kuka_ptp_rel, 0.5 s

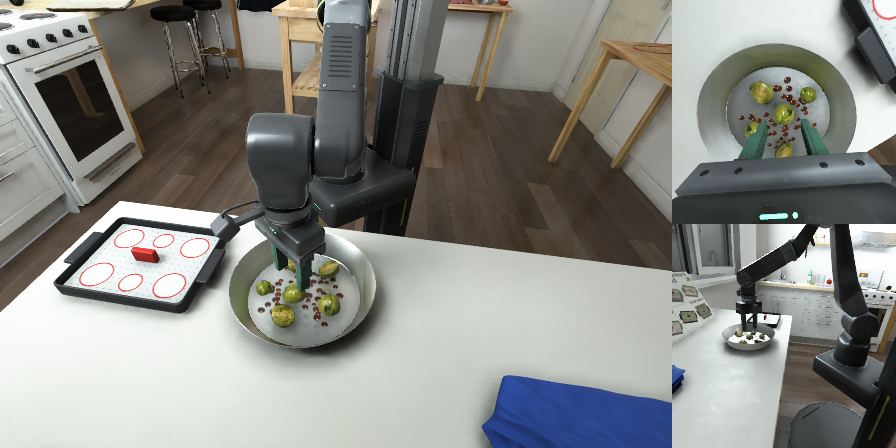R joints -55 34 88 0 58 45, 390 352 863, 0 0 -100, 17 -98 0, 48. Torso joints 357. Camera 531 680 1280, -42 -62 -66, -84 54 3

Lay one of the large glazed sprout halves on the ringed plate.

PTP_REL {A1 -0.01, A2 3.64, A3 1.85, A4 0.00, A5 -5.49, A6 0.01}
